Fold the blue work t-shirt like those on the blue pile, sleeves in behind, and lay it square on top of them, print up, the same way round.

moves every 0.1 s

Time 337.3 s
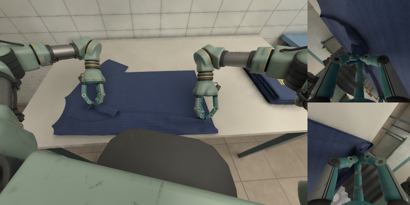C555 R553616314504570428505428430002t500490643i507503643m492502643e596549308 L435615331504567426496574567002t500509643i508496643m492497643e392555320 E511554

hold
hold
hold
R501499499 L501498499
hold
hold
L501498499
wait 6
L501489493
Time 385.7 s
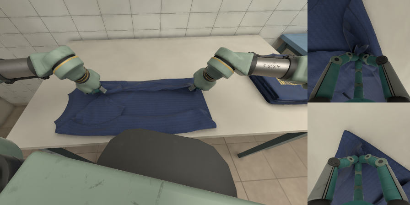C555 R551614354498590544505544410003t500489644i508503643m492503643e614549296 L436611347498592540494460591002t500509644i507495643m492495643e372553298 E511554

R502501482 L502503485495500500500
R502501482499500500500 L502502486495500500500e500497502
R502501483498500500500 L502502486495500500500
R501501483497500500500 L501502486494500500500
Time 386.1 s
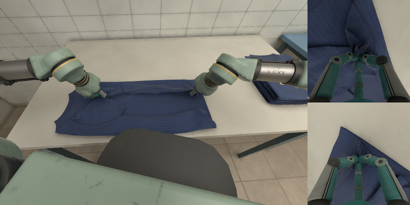C555 R552615348498590543505543410003t500489644i508503643m492503643e616549294 L436612342498594534494466594002t500509644i507495643m492495643e372552298 E511554

R501501484497500500500 L501502486494500500500
R501500489 L501501490
R501499494
hold
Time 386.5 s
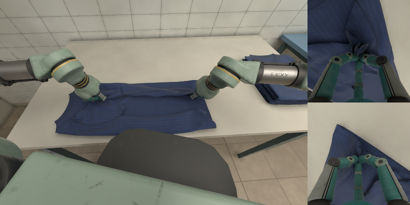C555 R552616344498591541505541409003t500489644i508503643m492503643e617549293 L436613339498596529494471595002t500509644i507495643m492495643e372552298 E511554

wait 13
L500499498
R501499498t500514492i481491488m519491487 L500500497t500487492i484510489m516509489
R501499497t500509495i488494492m512494492 Lt500501499i498501498m502501498
Rt500499500i500501500m501501500 Lt500508502i507497503m494496503
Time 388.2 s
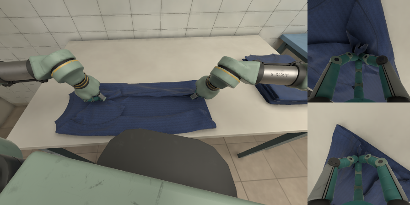C555 R552616344498591540505540409003t500489644i508503643m492503643e617549293 L436614338498596529494471595003t500509644i508495644m492495644e372552298 E511554

R500497497t500484502i515510503m485510503 L501498498t500519502i517491503m484491503
Rt500490503i510507504m490507504 Lt500511502i511494503m489494503
R500495498499500500500t500486502i515510503m485510503 L501497499t500511500i511493501m489494501
R501495497498500500500t500495501i506504501m494504501 L501496499t500503500i504498500m496498500
